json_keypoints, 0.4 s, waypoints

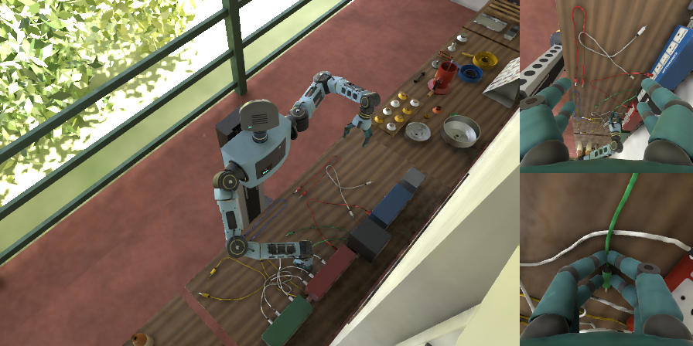R 470 -152 816, -2 5 -100, 90 44 1, 0, tips 19 -4 132, 19 7 131, -19 11 131, -19 -10 131. L 302 409 1137, 5 -26 -96, 98 17 0, 88, tips 19 52 131, 19 -52 131, -19 -52 131, -19 52 131. Base. Camera 780 -662 2594, -40 35 -85, 71 70 -5
{"right": {"points": [472.3, -158.2, 935.8, 461.0, -156.4, 816.0, 478.9, -147.6, 816.1], "thumb": [18.6, -3.9, 131.6], "index": [18.6, 6.6, 131.5], "middle": [-18.6, 11.3, 130.9], "ring": [-18.6, -10.5, 130.7]}, "left": {"points": [296.4, 440.0, 1252.5, 355.2, 418.1, 1136.8, 248.5, 399.3, 1136.9], "thumb": [18.5, 52.3, 130.8], "index": [18.6, -52.2, 131.0], "middle": [-18.6, -52.3, 131.3], "ring": [-18.6, 52.4, 131.0]}, "base": [0.0, 0.0, 0.000]}

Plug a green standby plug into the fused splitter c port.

{"right": {"points": [464.0, -138.6, 983.7, 453.5, -141.1, 863.7, 469.8, -129.5, 863.7], "thumb": [18.5, 15.0, 120.8], "index": [18.6, -20.7, 114.6], "middle": [-18.6, -16.2, 115.1], "ring": [-18.6, 14.9, 116.4]}, "left": {"points": [296.5, 439.7, 1252.6, 355.2, 417.8, 1136.8, 248.6, 399.0, 1136.9], "thumb": [18.5, 51.9, 131.6], "middle": [-18.6, -52.2, 131.3], "ring": [-18.6, 52.2, 131.1]}}
